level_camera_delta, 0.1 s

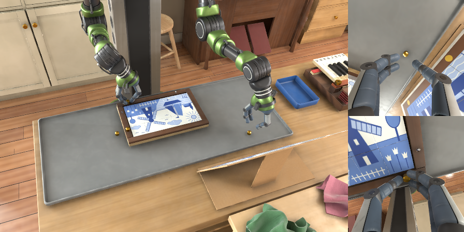R -159 890 909, -6 100 -1, -98 -6 -17, 9, tips 0 -15 145, 12 10 146, -12 11 146. L 353 865 779, -3 100 4, 64 5 -77, 26, tips 0 22 146, 12 -21 147, -12 -21 146. Base. Camera 1704, 3 73 68, 100 -4 0

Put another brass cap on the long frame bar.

R499495499500500500507t500496500i500504500m500505500 L500500500500500500499t500500500i500500500m500500500 B500500500
